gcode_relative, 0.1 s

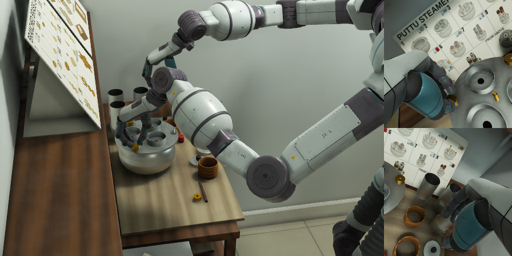R 782 -269 205, -1 0 -100, 100 6 -1, 32, tips 21 31 153, 34 84 155, 9 84 154. L 813 58 165, -1 -2 -100, -98 -20 1, 10, tips 21 -43 153, 33 -73 154, 9 -74 155. Base. Camera 452 1608 1174, 10 -85 -52, -99 -12 1

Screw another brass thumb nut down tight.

T2 G91 G1 X-0.8 Y-0.2 Z-1.7 A-0.2 B-0.1 C1.3 S9.9
M100 (base) 0.0 0.1 0.0
